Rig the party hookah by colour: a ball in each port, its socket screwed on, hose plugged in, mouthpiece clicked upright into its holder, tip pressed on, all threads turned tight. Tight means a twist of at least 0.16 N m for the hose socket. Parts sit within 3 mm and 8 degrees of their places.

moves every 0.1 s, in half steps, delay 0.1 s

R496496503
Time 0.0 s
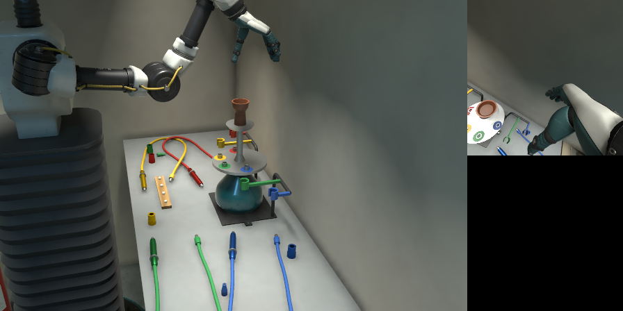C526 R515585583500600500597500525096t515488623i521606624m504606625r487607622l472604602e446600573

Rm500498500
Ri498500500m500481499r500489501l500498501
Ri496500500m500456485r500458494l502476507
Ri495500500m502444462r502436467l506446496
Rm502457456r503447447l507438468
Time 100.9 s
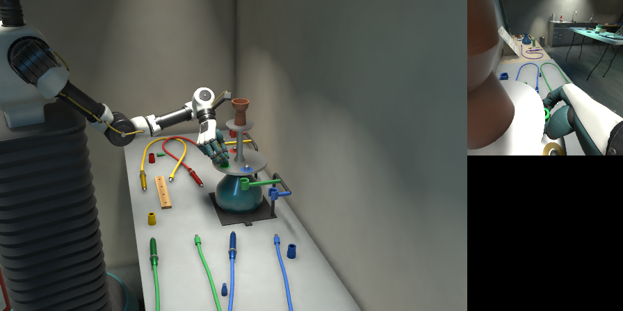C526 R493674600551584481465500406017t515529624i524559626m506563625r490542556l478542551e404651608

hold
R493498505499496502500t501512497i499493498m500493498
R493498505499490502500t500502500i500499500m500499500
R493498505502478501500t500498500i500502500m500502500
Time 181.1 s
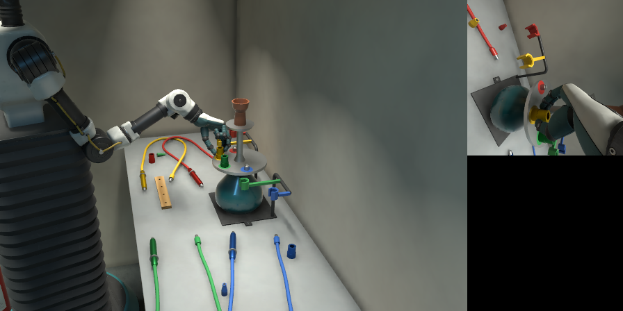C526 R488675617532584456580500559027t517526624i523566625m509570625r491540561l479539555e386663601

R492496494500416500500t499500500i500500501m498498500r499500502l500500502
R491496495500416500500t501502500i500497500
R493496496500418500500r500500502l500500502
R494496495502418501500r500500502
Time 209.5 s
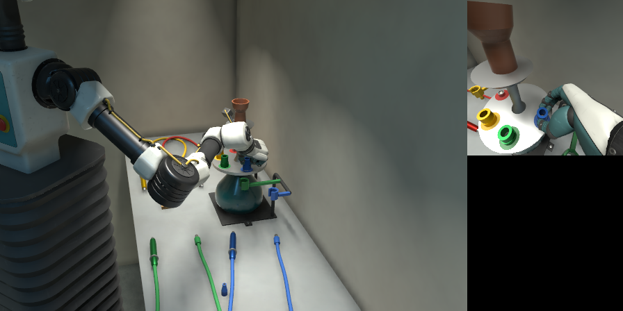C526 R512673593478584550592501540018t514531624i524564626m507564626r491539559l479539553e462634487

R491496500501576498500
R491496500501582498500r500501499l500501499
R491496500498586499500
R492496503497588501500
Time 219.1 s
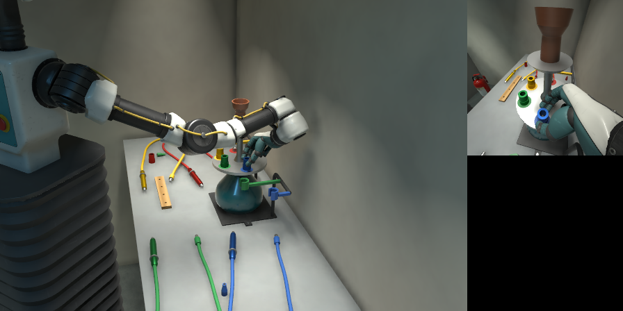C526 R512674595446584491484500599027t515526624i524567625m506567625r490540566l478539560e473629540

hold
R496496500501504498500t500504500i500495500m500495500
R496496498501508498500
R498496495498518499500t500504500i500494500m500495500
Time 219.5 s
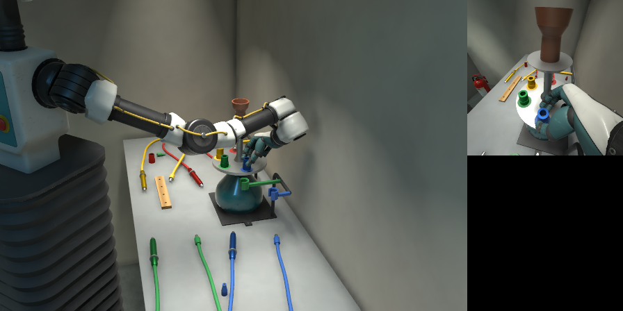C526 R512674595446584492485500599025t515526624i524567626m506567625r490540566l478539560e473629540

R498496495500528500500t500499500i500494500m500500499
R497496492500544500500t500504499i499497499m500498499
R498496490500558500500t501512497i498494498m500494498r500500498l501501498
R497496489500564500500t502520494i498491496m499490496r500500497
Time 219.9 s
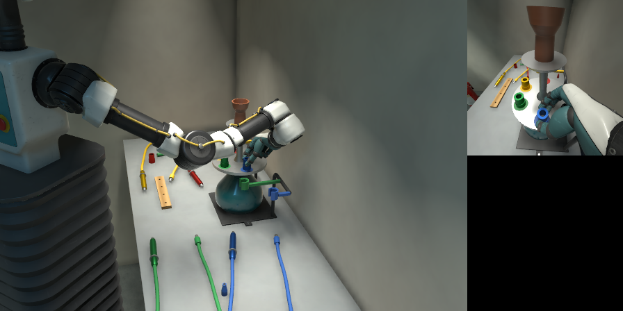C526 R513674594446584502505500600021t515528624i525562626m506565625r490540566l478539560e472634526

R496496491500566500500t502520494i498489496m499489496l501501497
R495496493500568500500i498488496r500500497
R495496493500568500500t502518494m500488495r500500497l500500498
R495496493500562500500l500500498
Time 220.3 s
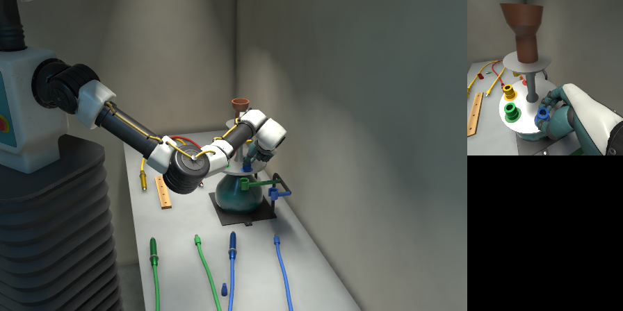C526 R512674594453584526550501587017t515531624i524562626m506564625r490540563l479540557e469633500

R494496495500558500500r500500497l500500498
R494496495501556498500
R493496496501556498500r500501497l500501498
R491496495500560500500
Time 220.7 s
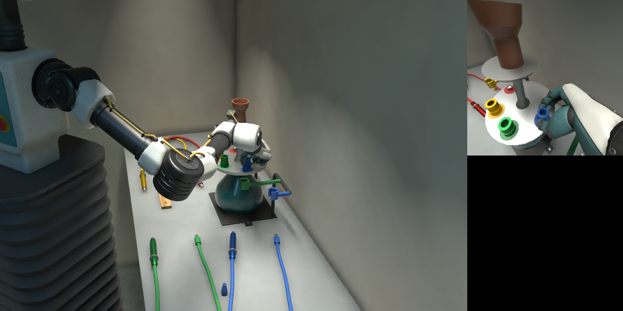C526 R512674594468584544581501558017t515531624i525563626m507564625r490540560l479540554e465629488

R491496495500564500500
R492496498500568500500r500501498l500501498
R492496498500574500500
R492496498501582498500
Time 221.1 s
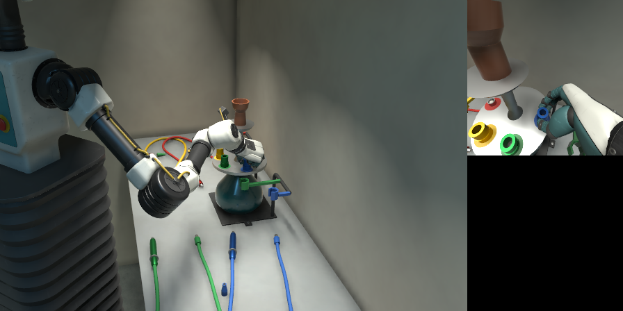C526 R512674594490584553599500517017t515531624i525563626m507564625r490541558l478541553e455645491

R491496500499586497500t503518494r499501499
R491496500498588499500
R490496502500582500500
R490496502500572500500
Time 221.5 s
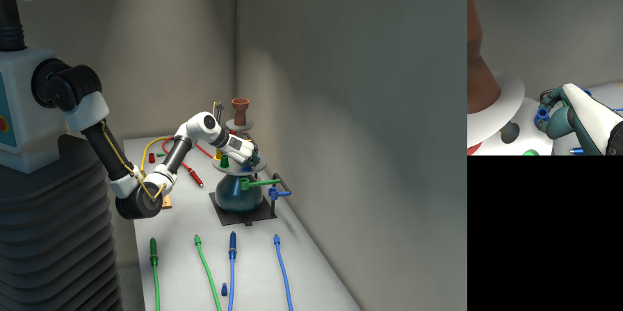C526 R511674594523584549590500457017t515530624i524562626m507563625r490542556l478542551e434665520

R493496501498548499500
R494496499498520499500
hold
hold
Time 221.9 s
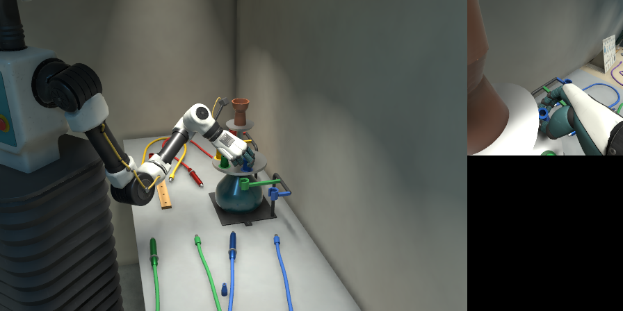C526 R511674594539584538569500428017t516530624i524562626m507563625r490542556l478542551e428667537

R497496496500496500500t501513496i498493498m499493497
R497496496500490500500t500503499i500498499m500498499
R498496495500478500500t500498500i500502500m500502500
R501496494500462500500t500497500i500503500m500504500
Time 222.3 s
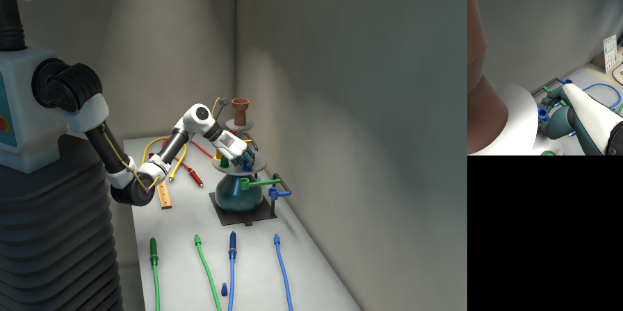C526 R511674594538584539571500430018t516530624i524562626m506563625r490542556l478542551e428667536

R505496494500438500500t499497500i500503500m500504500
R507496495500418500500
R506494497500410500500
R505494498500410500500
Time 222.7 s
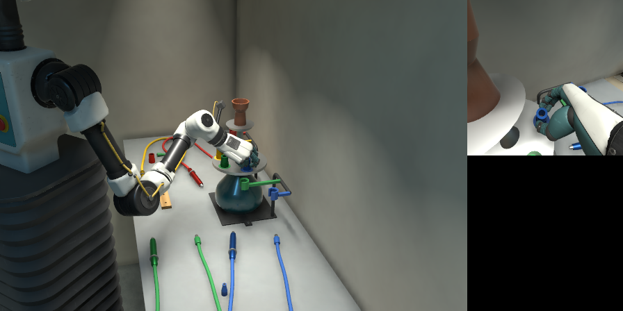C526 R512674593520584550593500462026t516526624i525566626m507567625r490542556l478542551e436664517

R504494502500412500500
R500494504502422501500
R499494506502432501500i499502500r500500503l501498502
R500494504502440501500r500499504l500499503
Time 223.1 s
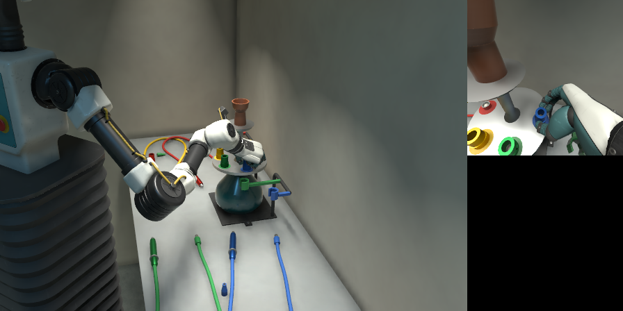C526 R512674593488584552598500522026t516526624i525566626m507568625r490542556l478542551e456643490

R502494505500442500500l501497504
R504496505500442500500r500499506l500499505
R504496505500444500500l500500503
R503494504501444498500r500499505l500500503
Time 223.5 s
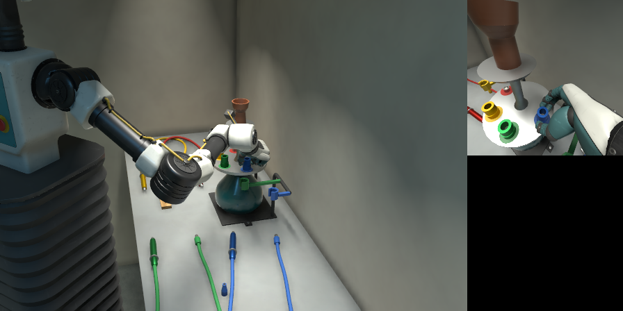C526 R512674593467584543580501560027t516526624i524568626m507568625r490541561l478539555e465630489

R499494506503444499500r500500502
R499494506502440501500r500500502
R501496507500434500500r500500501l501500501
R500496509501430498500l501500501
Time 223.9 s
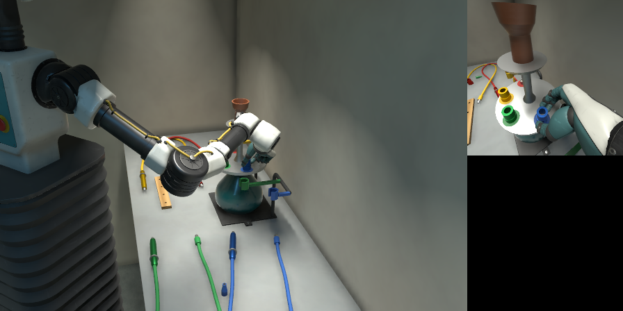C526 R513674593452584527550501587027t516526624i524568626m507568625r490540565l478539558e469632500

R497496510501432498500
R496496507498438499500
R495496504498446499500
R494496503498456499500
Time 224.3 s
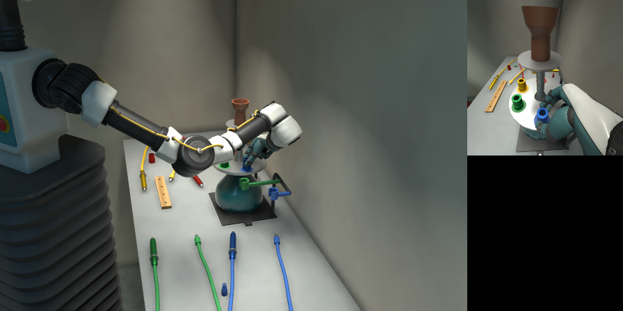C526 R513674594445584503504500600027t516526624i524568626m507568625r490540566l479539559e472634527

R494496499498476499500
hold
hold
hold
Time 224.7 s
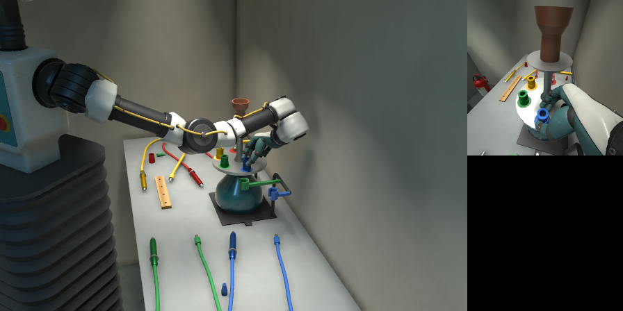C526 R512674595446584491484500599027t515526624i524568626m507568625r490540566l479539559e473628541

hold
R496496500500504500500t500503500i500495499m500497500
R496496500500508500500t500504500i500494499m500496500
R496496495500518500500i500494500m500496500
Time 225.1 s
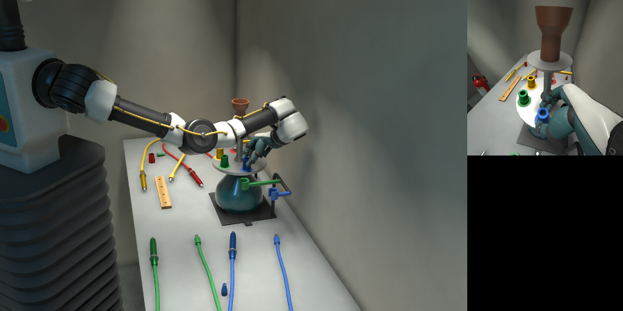C526 R512674595446584492485500599026t516526624i524567626m507567625r490540566l479539559e473629540

R497496494501528498500t499504500i500496500m500496500
R497496492501544498500t500499500i500501500m500498500
R498496490500558500500t501507499i499497499m499496499r500500499
R497496489500566500500t502515496i498493498m499493497r500500497l500500498
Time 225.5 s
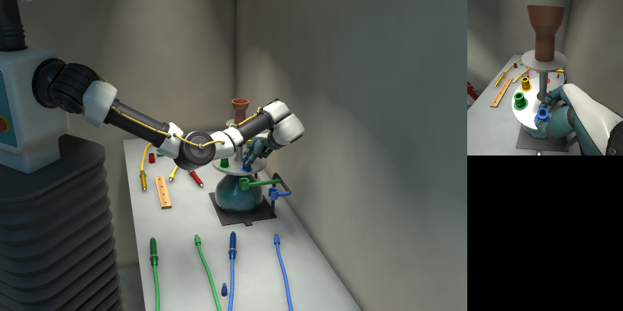C526 R513674594446584502505500600021t515528624i524564626m507564626r490540566l479539559e472634526

R496496491500566500500t502521493i498489496m499490495
R495496493500568500500m500489495r500500497l501500497
R495498493500566500500t502519493i498487496m500488495r500500497
R494496495500562500500t502519494l501501498
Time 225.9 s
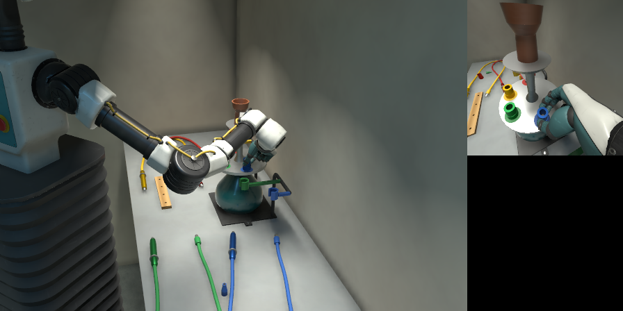C526 R512674594453584526550501587018t515531624i524564625m506564625r490540563l479539557e469633500

R494496495500558500500r500500497l500500498
R493496496501556498500l500500498
R491498495501556498500
R490498497500560500500r500501497l500501498
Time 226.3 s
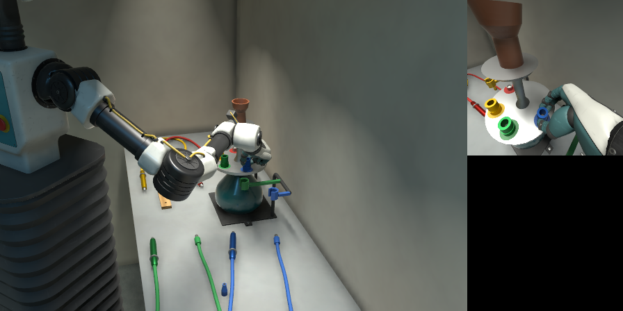C526 R512674593468584543581501558018t514531624i524564626m507564625r490540560l479539554e465630488

R490498497500564500500
R492496498500568500500
R492496498501574498500r500501498l500501498
R491498500501582498500
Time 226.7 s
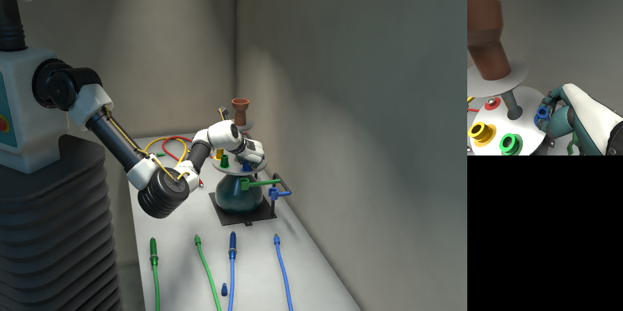C526 R512674593490584553599501517018t514531624i524564626m507564625r490541558l479540552e455645491

R491498500500588500500t502517494i499489496m499490496r500501499
R490498502497590501500t502516495i499490497m499491497r499502499l500501500
R490496502497584501500m499492497l500501500
R490496502498572499500t501515496i498492498m499493498
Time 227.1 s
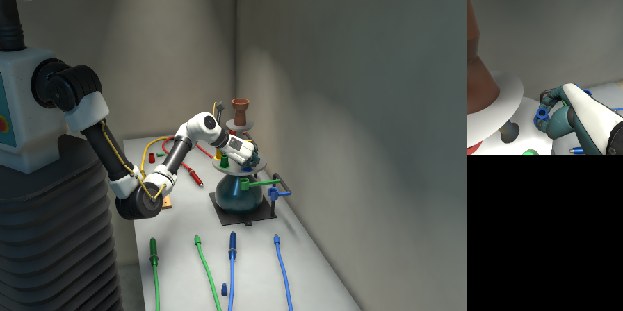C526 R511674593523584550590501457018t515530624i524563625m507563625r490542556l478541551e434665519

R493496501499548497500t502517495i498490497m499492497
Rt502518494
Rt502517495
R496496498500500500500t502519494i498489497m500491496
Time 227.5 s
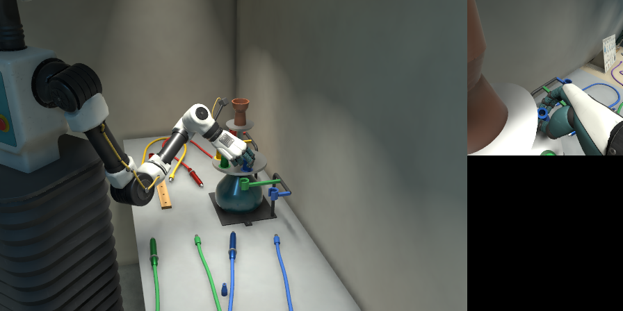C526 R511674594539584538570500428018t515530624i524563626m506563626r490543556l478542551e428667537

hold
R498496499500496500500t500509498i499495499m500496499
R499496497500492500500t500499500i500501500m500501500
R499496497500482500500t500497500i500503500m500503500
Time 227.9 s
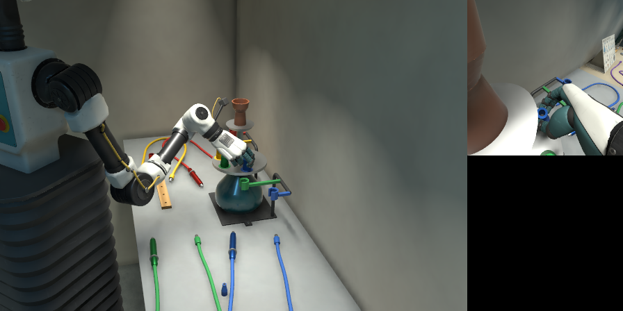C526 R511674594539584538570500428018t515530624i524563626m506563625r489543556l478542551e428667537

R500498496500470500500t500496500i500505500m500505500
R503498495500448500500
R506496497500426500500
R508494497500412500500t500500499r500499502l500500503
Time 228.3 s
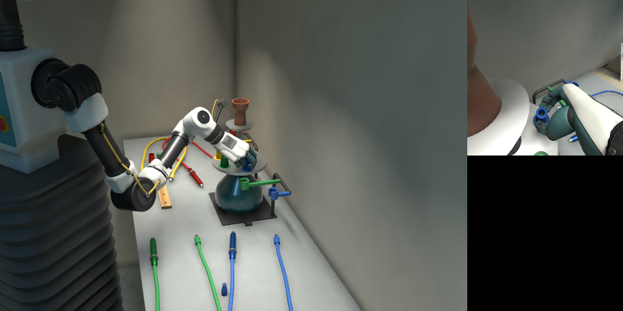C526 R511674593529584545584500446027t515526624i524567626m506567626r489543556l478542551e431667526

R505494498500412500500t500501500r500498506l500499504
R502496501502414501500r500498504l501497506
R503496504502420501500i500500499r500498506l501498503
R503494504502432501500r500499505l500500502
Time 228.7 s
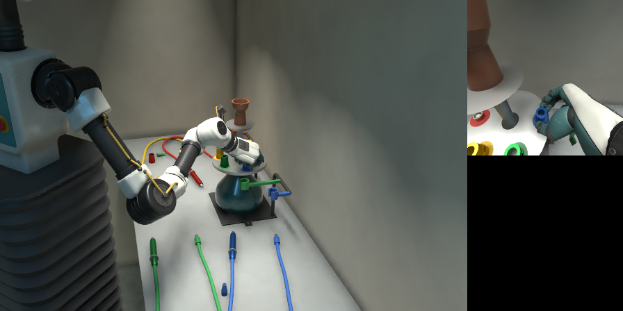C526 R512674593497584554600500505027t515526624i524568626m506568626r490541560l478541555e450651496

R504494505500438500500l500500502
R504494505500442500500
R504494505500444500500r500500501
R504496505500444500500l501500501
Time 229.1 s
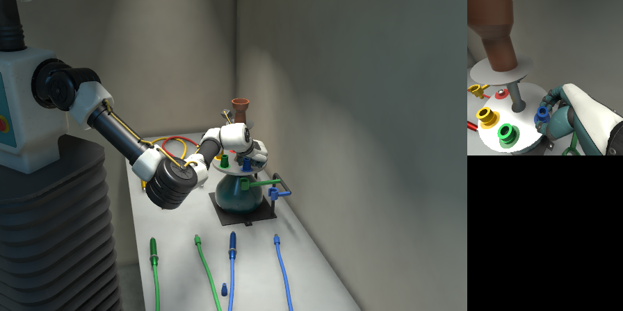C526 R512674593473584547587501549027t515526624i524568625m506568626r490540565l478540558e463632487

R504496505502444501500
R502496505502444501500
R501494507500440500500l500499501
R500494509500434500500
